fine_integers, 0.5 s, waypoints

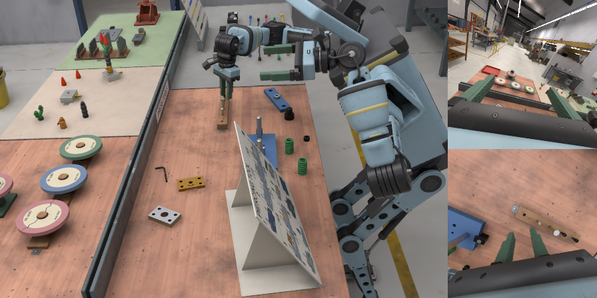R 564 -155 147, 8 2 -100, 63 -78 3, 32. L 412 410 512, 99 -11 -7, -10 -98 16, 110. Base. Camera 432 1586 1013, 8 -84 -54, -100 -5 -7
56431,-15545,14695,29519,10463,1302,3156,41226,41009,51234,21702,544,20052,11000,0,0,0

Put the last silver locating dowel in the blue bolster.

58823,-20449,9676,29075,11944,49,3156,41228,41005,51236,21707,544,20055,11000,-9,32,2
